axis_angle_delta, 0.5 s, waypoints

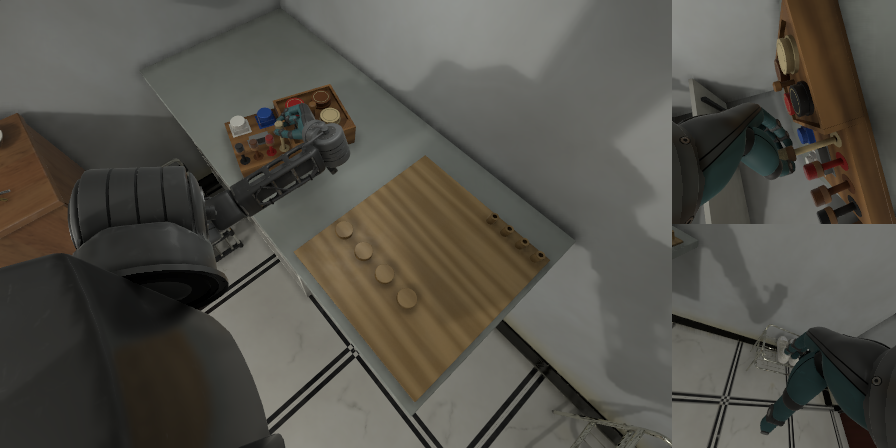R 367 -465 928, 0 0 -100, 100 0 0, 96, tips 15 -12 123, 21 106 124, 4 106 125, -13 107 122. L 222 669 887, -77 50 -40, -54 -84 0, 19, tips 15 -30 125, 25 -64 126, 6 -64 126, -10 -42 58. Base. Head 72 64. Camera 179 59 1502, 14 42 -90, 95 -31 0

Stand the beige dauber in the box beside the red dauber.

right thumb: 0.0 0.0 0.0; index: 0.0 0.0 0.0; middle: 0.0 0.0 0.0; ring: 0.0 0.0 0.0
left position: 0.0 0.0 -0.6; gripper: 0.5; thumb: 0.1 -0.8 -0.2; index: -0.2 0.6 -0.2; middle: 0.0 0.3 -0.1; ring: 0.0 0.0 0.0
base: 0.0 0.0 0.0
head: -0.1 0.0
